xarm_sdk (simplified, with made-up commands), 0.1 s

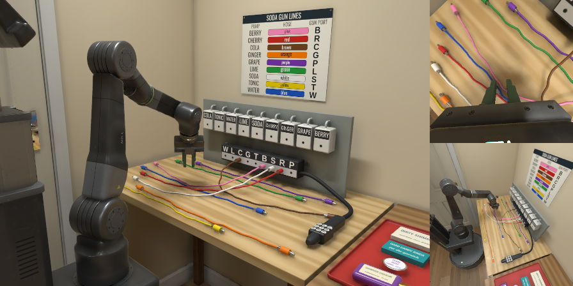R 516 138 87, 23 29 -93, 77 -63 0, 22. Base. Camera -368 -861 501, 70 68 -24, 70 -72 1
arm.set_servo_cartesian([515.6, 137.6, 86.9, -179.9, -21.7, 50.6])
arm.set_gripper_position(166)
base.move(0.0, 0.0, 0.0)

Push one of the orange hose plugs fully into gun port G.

arm.set_servo_cartesian([474.4, 151.8, 79.7, -179.6, -21.9, 60.0])
base.move(-0.1, 0.0, 0.0)
